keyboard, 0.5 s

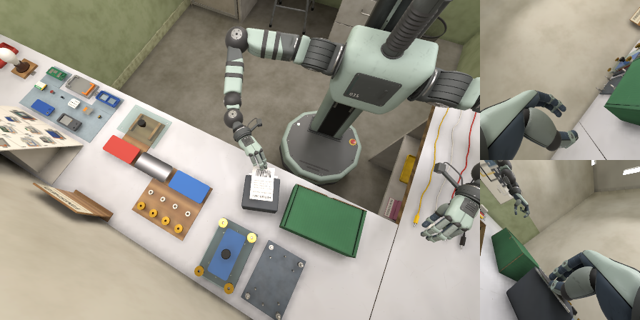R 34 719 231, 35 62 -70, 27 -79 -55, 0, tips 12 33 104, 20 43 105, 5 43 105, -8 35 48. L 453 632 21, -44 76 -47, 52 65 56, 36, tips 13 -15 104, 20 -64 105, 5 -63 105, -9 -34 56. Base. Camera 809, -6 94 34, 100 6 0

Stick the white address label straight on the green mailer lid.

R> d6 r63 w16 k1 e5 l5 middle 0 1 1 ring 0 1 -1
